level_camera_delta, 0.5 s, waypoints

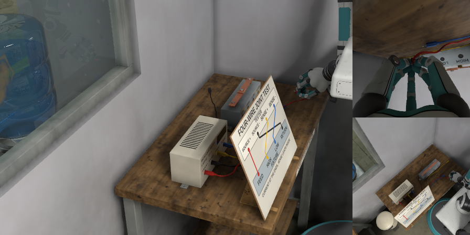R 470 997 1848, -54 69 48, -77 -64 6, 3, tips 0 -11 145, 16 2 145, 5 6 143, -5 7 143, -5 -3 142. Base. Camera 1069, -2 51 86, 100 5 0

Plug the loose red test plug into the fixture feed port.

R416497409500472485502t500518488i474501482m487483484r512483484l518507485
